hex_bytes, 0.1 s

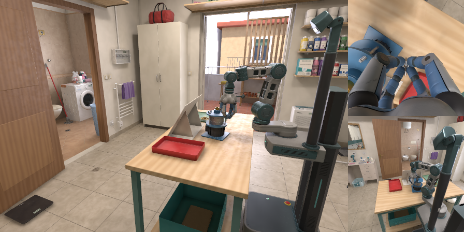R 356 390 1251, 0 100 0, -69 1 -72, 11, tips 0 -16 157, 15 0 157, 0 14 157, -15 0 157. Base. Camera 585, 0 29 96, 100 1 0

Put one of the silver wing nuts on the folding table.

8B78FF8BA7FD8057E9FFF800800800800800800800800800800800800800800800
